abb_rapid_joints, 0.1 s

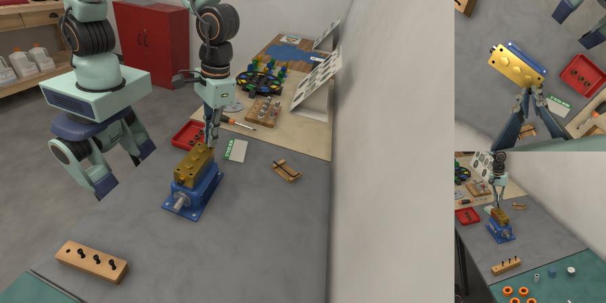R joints 12 21 4 113 -2 46 -60, 460 -62 169, 0 0 -100, -80 60 0, 8. Torso joints 389. Base. Camera 651 -516 541, -22 73 -64, 92 37 10
MoveAbsJ [11.8,20.9,4.1,113.3,-1.7,46.1,-60.0], vmax, fine, tool0;
g_MoveTo 8.4;
Set_torso [389.4];
Set_base [0.0,0.0,0.0];

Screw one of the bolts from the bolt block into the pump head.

g_MoveTo 19.6;
Set_base [-0.1,0.0,0.0];
